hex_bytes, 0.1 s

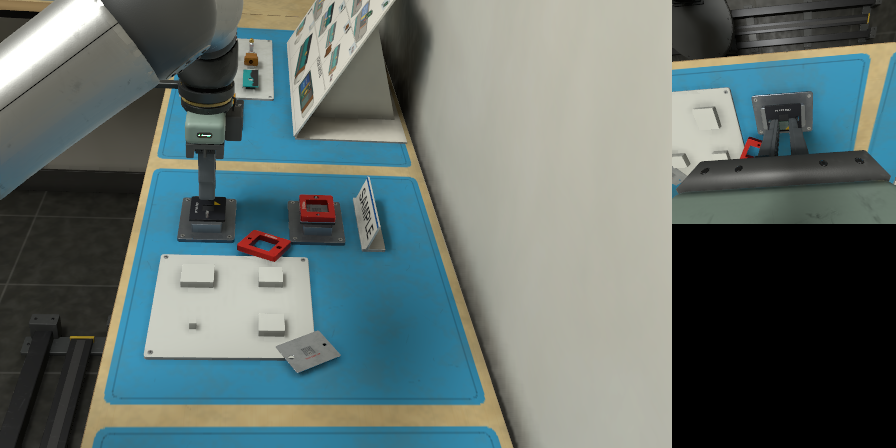R -126 564 915, 0 100 0, -9 0 100, 14. Camera 1440, 5 55 83, 100 -9 0

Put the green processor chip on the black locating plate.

802804830800800800E49
